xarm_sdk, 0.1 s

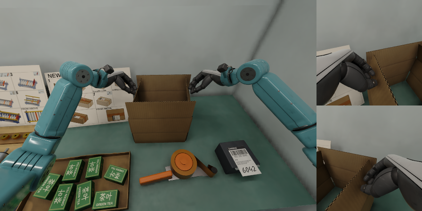R 608 -149 254, -2 63 -77, 100 2 0, 10, tips 16 34 124, 20 59 125, 4 59 125. L 602 108 255, 2 -63 -77, -100 -3 0, 9, tips 14 -34 124, 20 -59 126, 4 -59 126. Base. Head 0 44. Camera 156 0 591, 72 0 -69, 0 -100 0
right.set_servo_cartesian([608.4, -149.4, 253.5, -179.7, -39.4, 91.1])
right.set_gripper_position(89)
right.move_thumb(15.6, 33.8, 124.3)
right.move_index(20.5, 58.8, 125.1)
right.move_middle(4.2, 59.0, 125.4)
left.set_servo_cartesian([601.6, 108.4, 254.5, -180.0, -39.3, -88.1])
left.set_gripper_position(84)
left.move_thumb(14.4, -34.4, 124.3)
left.move_index(20.4, -58.8, 125.6)
left.move_middle(4.0, -58.9, 125.5)
base.move(0.0, 0.0, 0.0)
head.move(0.0, 44.0)

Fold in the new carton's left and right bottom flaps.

right.set_servo_cartesian([606.7, -115.0, 239.8, -180.3, -35.9, 91.6])
right.move_thumb(15.4, 33.0, 124.3)
right.move_index(20.9, 59.2, 125.4)
right.move_middle(4.1, 59.7, 125.4)
left.set_servo_cartesian([601.4, 74.6, 240.2, -179.8, -35.9, -88.5])
left.set_gripper_position(86)
left.move_thumb(15.2, -33.9, 124.3)
left.move_index(20.7, -59.4, 125.8)
left.move_middle(4.0, -59.4, 125.5)
base.move(0.0, -0.1, 0.0)
head.move(0.1, 44.0)
